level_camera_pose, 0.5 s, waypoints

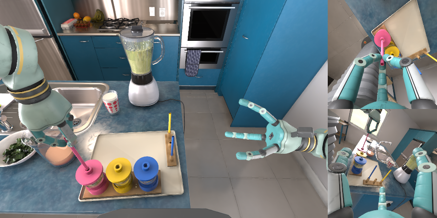R 210 351 285, -98 0 21, 21 0 98, 142, tips 0 -82 146, 71 41 147, -71 41 146. L -252 339 242, 0 100 0, 1 0 100, 4, tips 0 10 146, 9 -5 147, -9 -5 147. Base. Head 0 43. Camera 643, 0 68 73, 100 0 0
R553588321402500521521500598142t500500500i500500500m500500500 L437585311500600500501500600004t500500500i500500500m500500500 B500500500 E500500

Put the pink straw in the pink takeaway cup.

R552588321t500501500 L437602311500600500501500600000t500493496i489506493m511506493
